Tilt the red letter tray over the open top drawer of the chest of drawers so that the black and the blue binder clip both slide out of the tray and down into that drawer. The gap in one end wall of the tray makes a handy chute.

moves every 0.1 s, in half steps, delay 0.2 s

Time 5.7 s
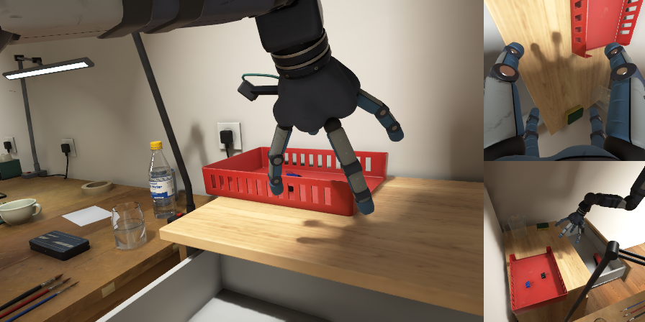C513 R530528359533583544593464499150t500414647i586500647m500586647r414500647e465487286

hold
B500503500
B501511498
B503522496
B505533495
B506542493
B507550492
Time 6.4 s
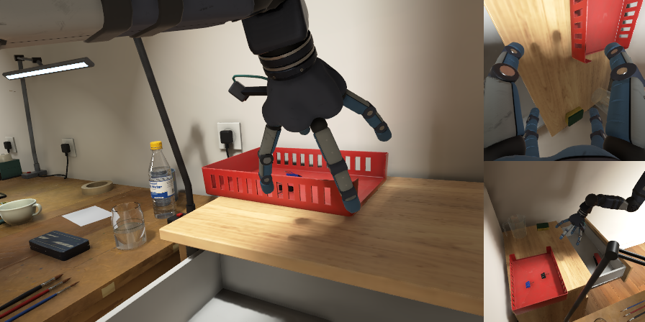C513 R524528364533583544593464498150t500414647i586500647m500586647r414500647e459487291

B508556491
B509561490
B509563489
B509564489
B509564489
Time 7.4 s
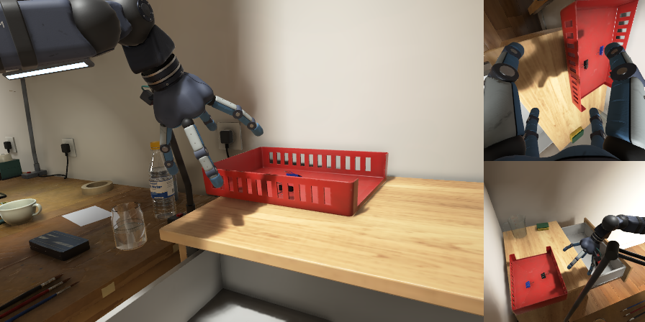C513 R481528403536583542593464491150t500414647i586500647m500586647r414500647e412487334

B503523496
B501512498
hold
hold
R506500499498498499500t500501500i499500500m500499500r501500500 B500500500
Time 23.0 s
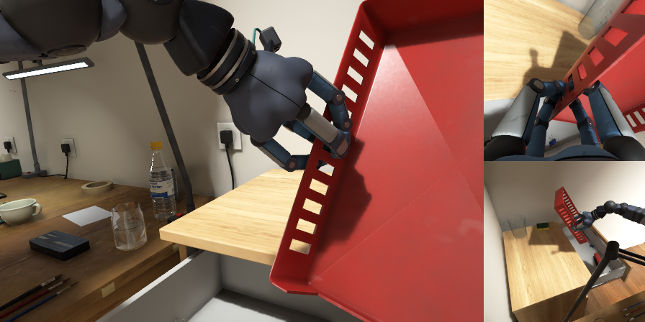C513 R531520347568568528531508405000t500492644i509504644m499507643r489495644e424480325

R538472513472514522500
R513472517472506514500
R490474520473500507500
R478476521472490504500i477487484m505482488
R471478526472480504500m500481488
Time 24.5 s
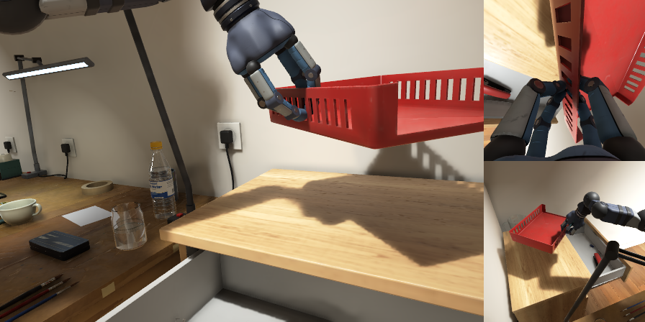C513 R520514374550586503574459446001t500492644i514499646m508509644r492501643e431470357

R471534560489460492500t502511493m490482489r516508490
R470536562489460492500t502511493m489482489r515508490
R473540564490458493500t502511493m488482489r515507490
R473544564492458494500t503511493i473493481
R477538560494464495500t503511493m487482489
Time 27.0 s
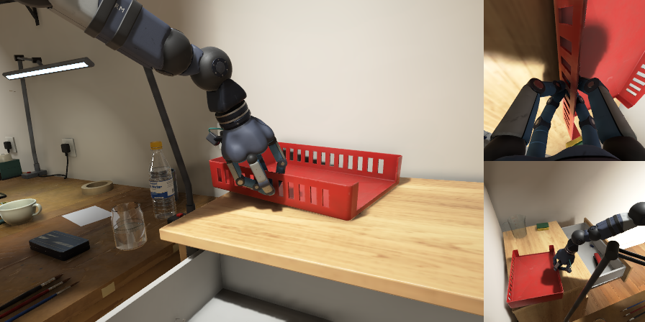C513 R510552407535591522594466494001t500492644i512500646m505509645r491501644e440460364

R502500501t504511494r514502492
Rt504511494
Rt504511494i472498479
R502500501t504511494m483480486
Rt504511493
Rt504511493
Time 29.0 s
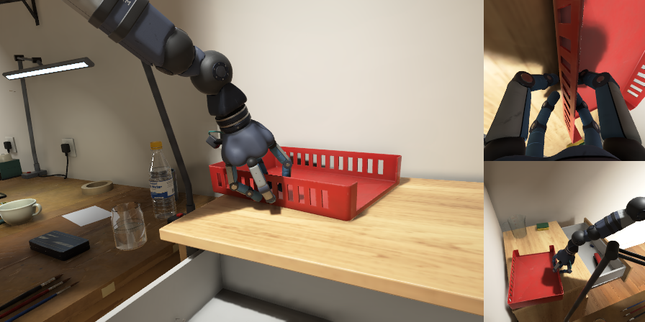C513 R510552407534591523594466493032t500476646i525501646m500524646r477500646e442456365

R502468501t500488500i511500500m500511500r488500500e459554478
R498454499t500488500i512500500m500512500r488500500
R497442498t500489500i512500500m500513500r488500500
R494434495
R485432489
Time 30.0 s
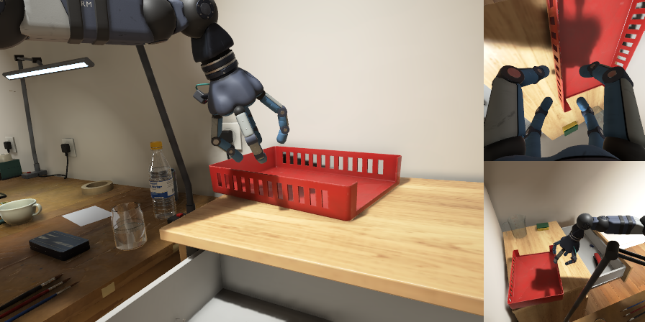C513 R505527404535591523594466493070t500457646i543500647m500543646r457500646e426475354

R492492497
hold
hold
hold
hold
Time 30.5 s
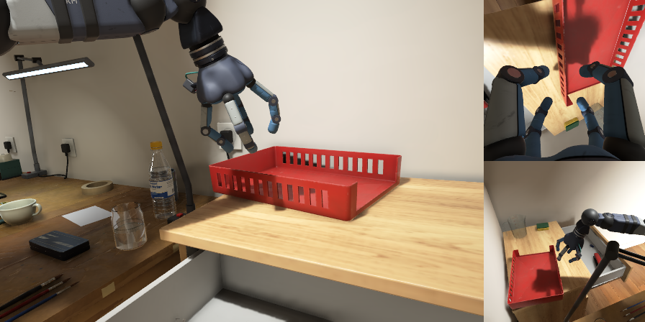C513 R503524402534591522594466493070t500457646i543500647m500543646r457500646e425476353

hold
hold
hold
hold
hold
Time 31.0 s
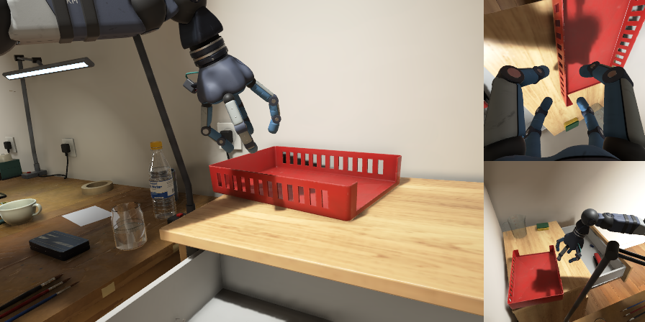C513 R503524403534591522594466493070t500457646i543500647m500543646r457500646e425476353

hold
hold
hold
hold
hold
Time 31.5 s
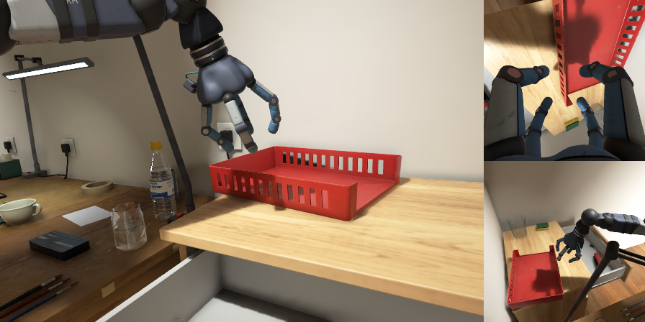C513 R503524403534591522594466493070t500457646i543500647m500543646r457500646e425476353

done
